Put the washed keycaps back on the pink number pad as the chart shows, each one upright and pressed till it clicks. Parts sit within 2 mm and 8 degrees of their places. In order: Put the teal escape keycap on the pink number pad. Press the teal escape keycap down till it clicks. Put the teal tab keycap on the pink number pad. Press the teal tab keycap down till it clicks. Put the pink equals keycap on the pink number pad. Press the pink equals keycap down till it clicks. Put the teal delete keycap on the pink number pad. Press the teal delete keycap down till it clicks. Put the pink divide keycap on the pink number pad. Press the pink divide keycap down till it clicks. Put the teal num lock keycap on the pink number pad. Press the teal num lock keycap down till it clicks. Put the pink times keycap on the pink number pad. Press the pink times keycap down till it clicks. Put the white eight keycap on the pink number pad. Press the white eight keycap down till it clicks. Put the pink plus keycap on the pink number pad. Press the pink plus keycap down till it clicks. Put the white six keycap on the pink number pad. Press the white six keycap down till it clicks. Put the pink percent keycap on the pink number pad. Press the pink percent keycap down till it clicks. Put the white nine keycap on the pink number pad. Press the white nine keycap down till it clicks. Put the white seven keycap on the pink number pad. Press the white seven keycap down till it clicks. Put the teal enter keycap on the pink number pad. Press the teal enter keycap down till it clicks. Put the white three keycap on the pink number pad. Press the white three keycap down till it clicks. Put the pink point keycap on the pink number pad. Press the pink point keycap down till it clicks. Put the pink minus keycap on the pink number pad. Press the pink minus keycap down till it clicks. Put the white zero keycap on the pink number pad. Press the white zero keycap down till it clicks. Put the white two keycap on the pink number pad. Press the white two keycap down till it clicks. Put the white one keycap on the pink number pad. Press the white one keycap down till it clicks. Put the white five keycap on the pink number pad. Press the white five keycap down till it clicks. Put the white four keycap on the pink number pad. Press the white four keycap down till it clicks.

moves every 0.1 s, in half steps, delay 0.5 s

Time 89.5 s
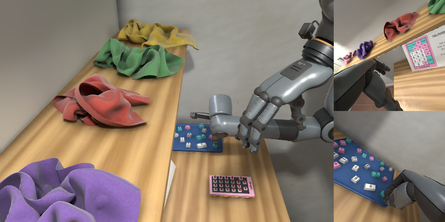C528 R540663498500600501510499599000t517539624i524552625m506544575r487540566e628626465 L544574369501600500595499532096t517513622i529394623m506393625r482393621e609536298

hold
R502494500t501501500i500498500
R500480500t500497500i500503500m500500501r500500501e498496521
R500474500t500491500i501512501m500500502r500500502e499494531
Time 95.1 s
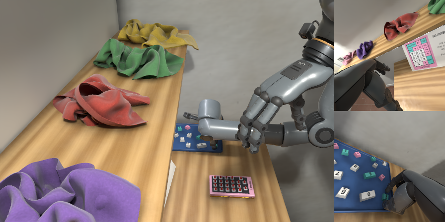C528 R541671506500600500554500584010t516528624i525565626m506544575r487540567e611625453 L544574370501600500595499532096t517513622i529394623m506393625r482393621e609536298

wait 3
R500502500
R500504500
hold
hold
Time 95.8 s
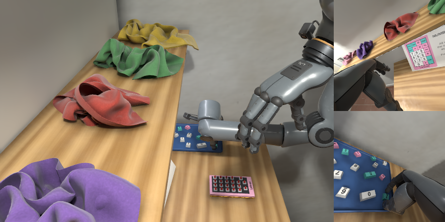C528 R541672506500600500554500584010t516528624i525564626m506544575r487540567e611625453 L544574370501600500595499532096t517513622i529394623m506393625r482393621e609536298

R500504500i500500499
R500506500
hold
Rt501500500
hold
Rt501499500
hold
R502500500500498500500
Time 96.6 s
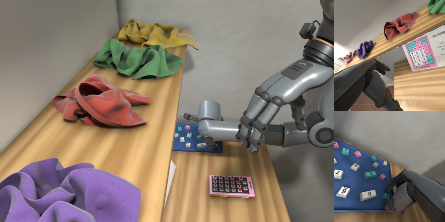C528 R541672506500600500554500584009t516528624i525564625m506544575r487540567e611625453 L544574369501600500595499532096t517513622i529394623m506393625r482393621e609536298

R504496499
R502494500500498500500
R502494500e505502511
Re505502513
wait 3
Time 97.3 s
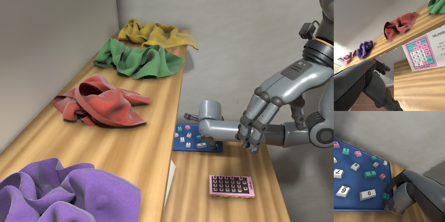C528 R541672506500600500554500584010t517528624i525564625m506544575r487540567e612625452 L544574370501600500595499532096t517513622i529394623m506393625r482393621e609536298

Rt500505500i500496500
hold
Rt500505500i500496500
Rt500505500i500496500
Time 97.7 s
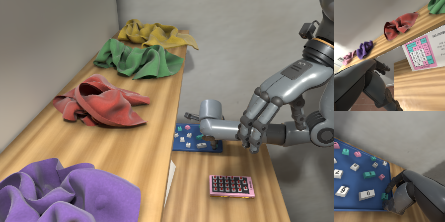C528 R541671505500600500553500585010t517528624i525564625m506544575r487540567e612625454 L544574370501600500595499532096t517513622i529394623m506393625r482393621e609536298

Ri500496500
Rt500501499i500499499
Rt500501499i500499499m500500499r500500499
Rm500500498r500500498
hold
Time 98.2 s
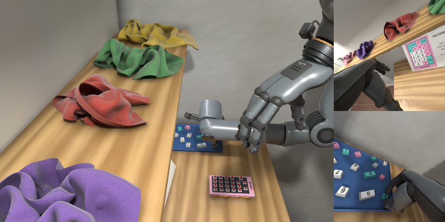C528 R541671505500600500553500585003t517533624i525560625m506544575r487540567e612625454 L544574370501600500595499532096t517513622i529394623m506393625r482393621e609536298

Rm500500498
R500492500r500500499
R500480500
R500478498500496500500
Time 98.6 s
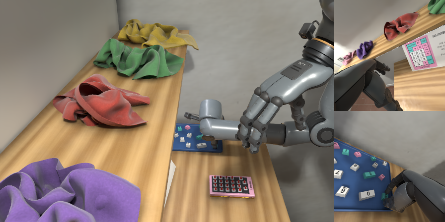C528 R541671505500600500553500585003t517533623i525560624m506544574r487540566e612625454 L544574370501600500595499532096t517513622i529394623m506393625r482393621e609536298

R499484496500488500500
R500488490500476498500
R497486484500462500500t501502500
R496484474500448500500e558506530
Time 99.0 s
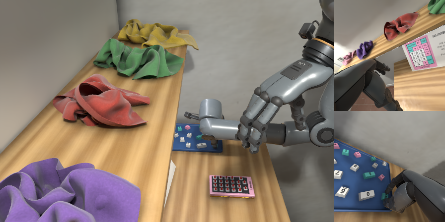C528 R541669506500600500553500585003t517533623i525560624m506544572r487540564e612625454 L544574370501600500595499532096t517513622i529394623m506393625r482393621e609536298

R496482462500434500500e571504544
R492484457500428500500e574498566
R492486453500426500500e569488597
R493490450500424500500e562478603
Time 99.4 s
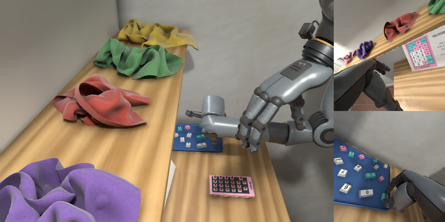C528 R540665503500600500533500594002t517533624i525560625m506544572r487540564e617626454 L544574370501600500595499532096t517513622i529394623m506393625r482393621e609536298

R493494448498422498500e554480568
R493494448498424498500e546482541
R492494446498424500500e540480542
R490494447498424502500e532474552
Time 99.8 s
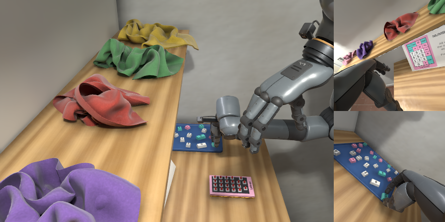C528 R539662493500600501480499598002t517533624i525560625m506544572r487540564e632625469 L544574369501600500595499532096t517513622i529394623m506393625r482393621e609536298

R491496449498424500500
R491496449498424500500
R489496449498424500500
R490498447498424500500
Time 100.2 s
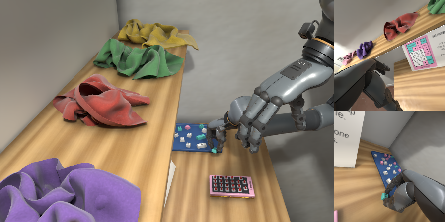C528 R538661483501600501435500576002t517533624i525560625m506544572r487540564e642621481 L544574370501600500595499532096t517513622i529394623m506393625r482393621e609536298

R490498447498424500500e475456571
R490498447500424500500
R489498449500424500500
R489500449498424498500
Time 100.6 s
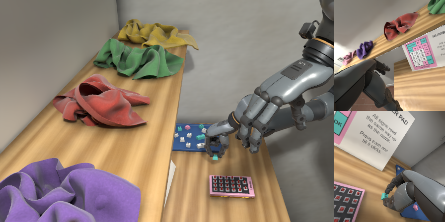C528 R536661471501600501404500530002t517533624i525560625m506544572r487540564e644615493 L544574370501600500595499532096t517513622i529394623m506393625r482393621e609536298

R488500447498424498500
R488500447498424500500
R488502447498424500500
R488502454498430498500
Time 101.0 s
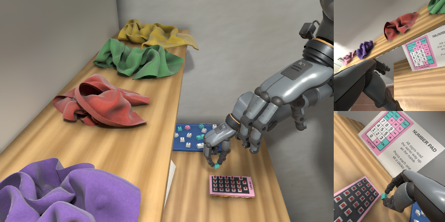C528 R534660460500600502404501474002t517533624i525560625m506544572r487540564e636605507 L544574370501600500595499532096t517513622i529394623m506393625r482393621e609536298

R489502461498440498500
R491502469498454500500
R494500481500470500500
R496500491500482500500
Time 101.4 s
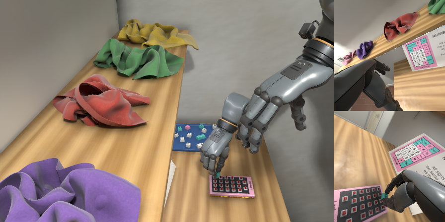C528 R533661448500600501433501426002t517533624i525560625m506544572r487540564e618593517 L544574370501600500595499532096t517513622i529394623m506393625r482393621e609536298

hold
hold
R498498500
hold
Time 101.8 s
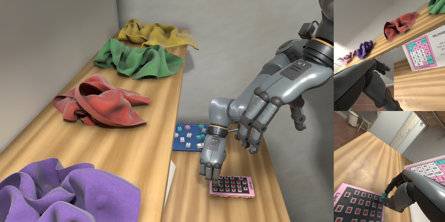C528 R531662441500600501462501407002t517533624i525560625m506544572r487540564e604587517 L544574370501600500595499532096t517513622i529394623m506393625r482393621e609536298

hold
R501504504500504500500
R499508506500508500500
R499512506
R500512502
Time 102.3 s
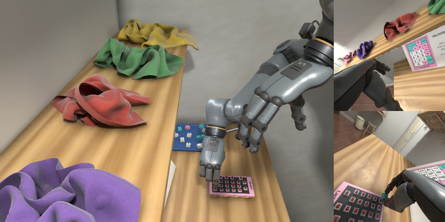C528 R531662441500600501466500406002t517533624i525560625m506544572r487540564e603587517 L544574370501600500595499532096t517513622i529394623m506393625r482393621e609536298

R500512500
R500510498
hold
hold
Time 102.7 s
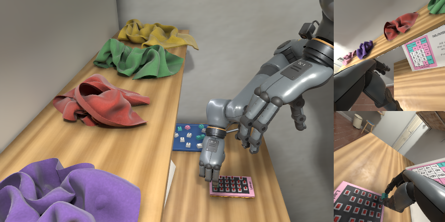C528 R531664442500600501462500407002t517533624i525560625m506544572r487540564e604588516 L544574370501600500595499532096t517513622i529394623m506393625r482393621e609536298

Rt500502499
hold
Rt500501500
Ri500499500
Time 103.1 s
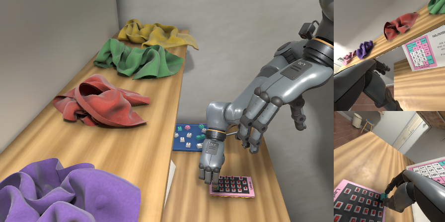C528 R531666442500600501462501407002t517533624i525560624m506544572r487540564e604589516 L544574370501600500595499532096t517513622i529394623m506393625r482393621e609536298

Rt500499500i500501500
Rt500499500i500502500
Rt500498500i500503500
Rt500497500i500503500
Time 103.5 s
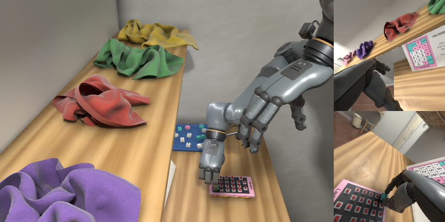C528 R531666442500600501462500407002t517533624i525560624m506544572r487540564e604589516 L544574370501600500595499532096t517513622i529394623m506393625r482393621e609536298

Rt500497500
Rt500497500m500500501r500500501
Ri500501500m500500502r500500502
Rm500500502
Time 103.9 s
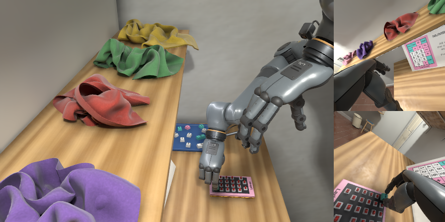C528 R531666442500600501462500407004t517532624i525562624m506544572r487540564e604589516 L544574370501600500595499532096t517513622i529394623m506393625r482393621e609536298

R500496500m500500502
R500488500r500500501
R500480502
R499480506
R498486509
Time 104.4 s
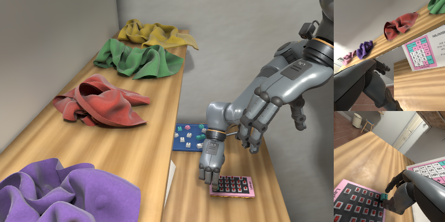C528 R531666442500600501462500407009t517528624i525564624m506544574r487540566e604589516 L544574370501600500595499532096t517513622i529394623m506393625r482393621e609536298

R497494507
hold
hold
hold
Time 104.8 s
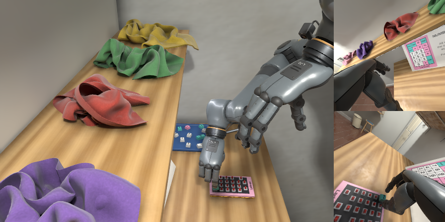C528 R531662442500600501462500407009t517528624i525564625m506544575r487540567e604587517 L544574370501600500595499532096t517513622i529394623m506393625r482393621e609536298

R502500483474500502500
R502504471454500504500e529530494
R500510480466500503500
R500516492486500503500
R500526498
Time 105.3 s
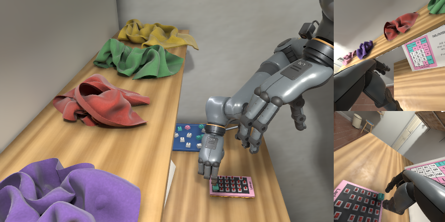C528 R530662443500600501462500407009t517528624i525564625m506544575r487540567e604586517 L544574370501600500595499532096t517513622i529394623m506393625r482393621e609536298

R500534500
R502530500t499499500
R502530498
Rt499496501
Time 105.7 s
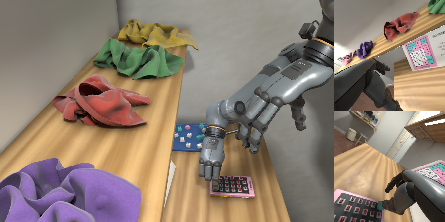C528 R530663438498598478463479410009t517528624i525564625m506544575r487540567e608591516 L544574370501600500595499532096t517513622i529394623m506393625r482393621e609536298

R501528496
R501524496t498496502 L493502497
R501504496t497495502
R502484498498502498500
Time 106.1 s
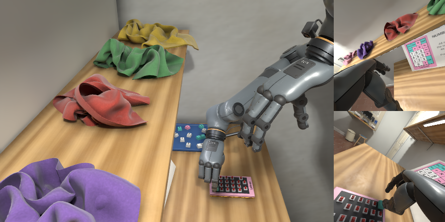C528 R530664439496598478462479410007t518531622i525564625m506544575r487540567e608592515 L545573370500600500595500532096t517513622i529394623m506393625r482393621e609536298

R499480504500508500500
R500482516502518502500
R501488533506534499500t501501500
R498490548508548498500t501502499 L503498503
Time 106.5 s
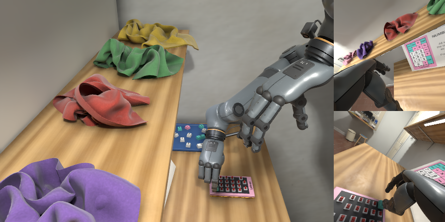C528 R530664439497598479463479410008t517530623i525564625m506544575r487540567e608592515 L545574370500600500595500532096t517513622i529394623m506393625r482393621e609536298

R495492561509562496500
R489494570511574494500e596566471
R486496577512582491500
R485498579514584491500 L502500498
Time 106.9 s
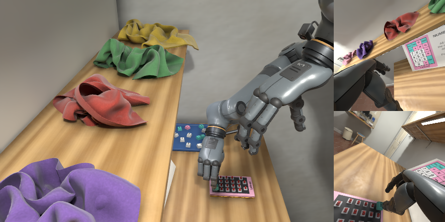C528 R529661441496598481454481413012t515526624i525564625m506544575r487540567e612588518 L544574369501600500595499532096t517513622i529394623m506393625r482393621e609536298

R485500579512582489500
R483502580508582488500
R481504580504582491500
R479508580503582495500
